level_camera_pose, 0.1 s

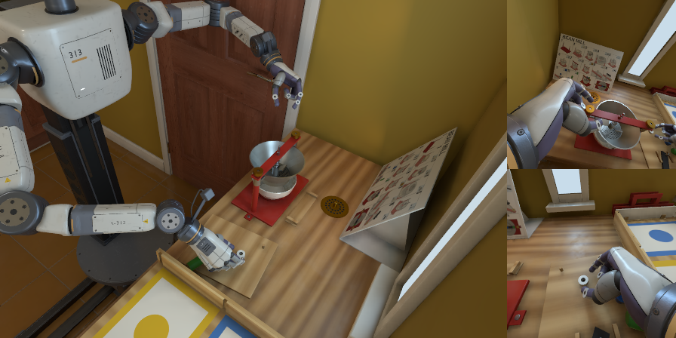R 12 809 507, 50 79 36, 59 0 -81, 21, tips 15 22 124, 15 72 125, 6 43 74, -10 40 66, -22 39 59. L 147 570 908, -11 64 -76, -99 1 15, 25, tips 15 -19 124, 15 -74 125, 6 -44 74, -10 -40 66, -21 -39 60. Base. Camera 1686, 5 69 72, 100 -8 0
R503702377550579536559500419021t500500500i500500500m500500500r500500500l500500500 L537643477489564424401501515025t500500500i500500500m500500500r500500500l500500500 B500500500

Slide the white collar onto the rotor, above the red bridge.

R505705378550579536559500419021i500499500 Ll500500499
